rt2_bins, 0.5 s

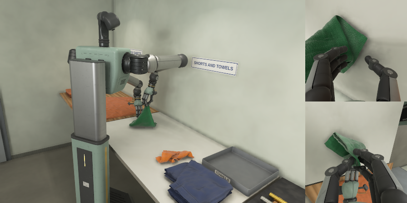R 440 -138 206, -25 15 -96, -80 52 29, 4, tips 0 -11 145, 23 2 145, 0 10 148, -23 -2 145. L 515 -35 55, -42 -30 -86, 70 50 -52, 44, tips 0 32 145, 23 -30 146, 0 -30 146, -23 -30 147. Base. Camera -1009 -755 722, 89 35 -30, 37 -93 5

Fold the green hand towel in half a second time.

0 129 127 130 127 125 131 255 128 128 128 128 128 128 128 128 128 128 128 128 129 130 128 126 124 126 138 128 134 128 128 122 128 128 122 128 128 122 128 128 128 128
